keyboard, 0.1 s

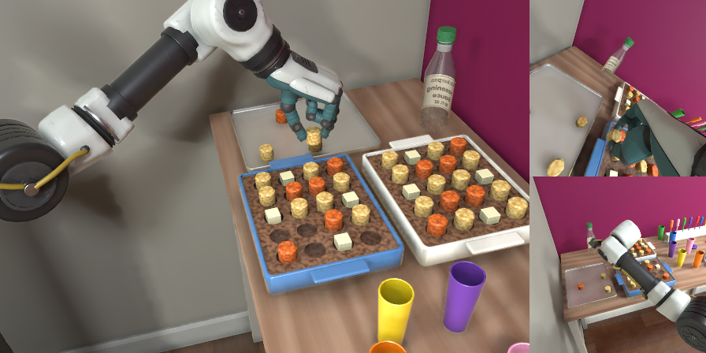R 41 403 619, 1 100 0, 99 -1 10, 8, tips 15 30 124, 15 62 125, 7 44 63, -10 42 56, -22 41 51. Base. Camera 487, -5 61 79, 100 8 0

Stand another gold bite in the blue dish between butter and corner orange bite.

> a2 s19 e4 x8
